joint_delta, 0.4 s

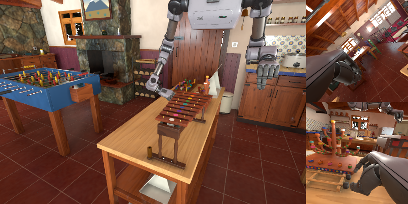R joints -36 22 82 77 -85 -100, -41 -258 84, -49 30 -82, 17 95 24, 17, tips 15 24 124, 22 69 125, 5 43 74, -11 40 66, -27 38 60. L joints -43 6 139 0 -29 0, 330 279 369, 50 3 -87, -86 10 -50, 0, tips 15 -42 124, 21 -52 126, 5 -50 125, -12 -41 60, -27 -39 55. Torso joints 711. Base. Camera 1140 188 574, -82 -44 -38, -47 88 -1

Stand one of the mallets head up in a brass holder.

R543476420468486455499i500500500m500500500r500500500l500500500 L500501500501500500500t501495498i500503499m500501500r500500500l500500500
